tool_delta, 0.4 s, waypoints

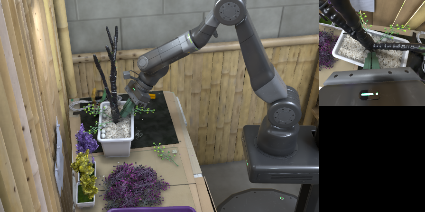R -137 1039 1368, -56 79 -25, -43 -3 90, 2. Base. Camera 1906, 0 59 81, 100 0 0

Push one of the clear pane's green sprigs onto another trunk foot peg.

R500499500500500500511
